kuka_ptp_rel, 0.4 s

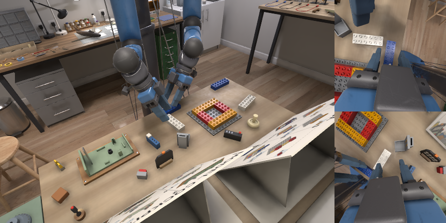R joints 40 -11 123 26 -102 -67, 373 -336 100, 37 25 -89, 57 -82 0, 50. L joints -53 9 90 26 -77 -50, 304 -236 61, -12 -55 -83, -98 21 0, 51. Torso joints 768. Base. Camera 729 -671 530, -54 52 -66, 74 67 -8

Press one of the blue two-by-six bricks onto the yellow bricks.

L: PTP_REL {A1 -0.39, A2 0.11, A3 -5.02, A4 0.46, A5 4.58, A6 -1.85}
L: GRIP(39.6)
